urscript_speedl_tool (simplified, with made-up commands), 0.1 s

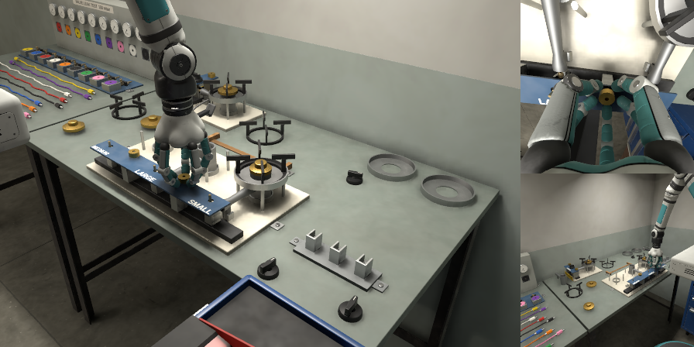R -160 502 832, 0 100 0, 4 0 -100, 34, tips 0 -25 146, 23 -7 147, 14 20 146, -15 20 146, -24 -8 146. Base. Camera 589, 0 51 86, 100 0 0

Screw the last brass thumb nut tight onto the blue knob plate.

speedl(in_tool([0.000, 0.000, 0.000, 0.08, 0.02, -2.00]), a=5)
rq_move(201)
set_thumb([0.000, 0.000, 0.000])
set_index([0.000, 0.000, 0.000])
set_middle([0.000, 0.000, 0.000])
set_ring([0.000, 0.000, 0.000])
set_little([0.000, 0.000, 0.000])
set_base([0.000, 0.000, 0.00])
